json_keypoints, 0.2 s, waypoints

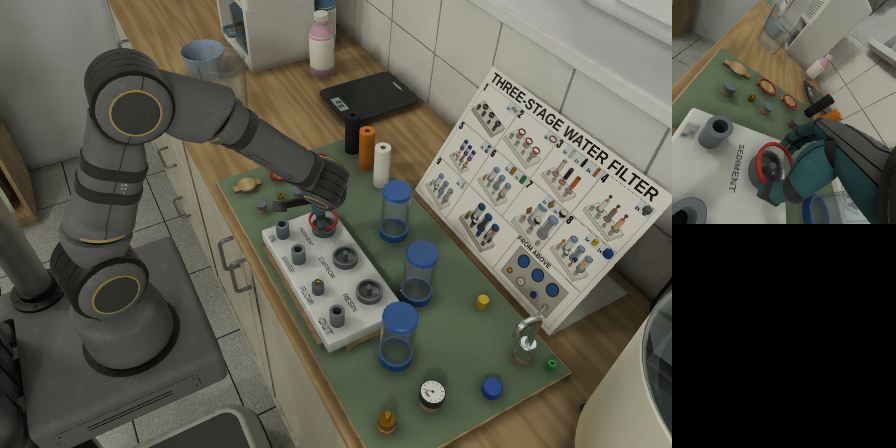R 444 88 77, 1 0 -100, 50 87 1, 51, tips 13 9 104, 17 72 105, 3 72 105. Base. Camera 133 -571 822, 32 61 -72, 89 -46 -1
{"arm": {"points": [443.4, 88.0, 196.5, 426.4, 57.7, 76.4, 461.6, 119.1, 76.7], "thumb": [12.9, 8.6, 104.4], "index": [17.4, 72.3, 105.3], "middle": [3.3, 71.6, 104.9]}, "base": [0.0, 0.0, 0.000]}

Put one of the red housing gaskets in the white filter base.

{"arm": {"points": [444.3, 87.6, 191.1, 430.4, 62.7, 71.1, 458.5, 111.5, 71.0], "thumb": [13.7, 20.2, 103.4], "index": [17.4, 64.2, 105.1], "middle": [3.5, 67.3, 104.3]}}
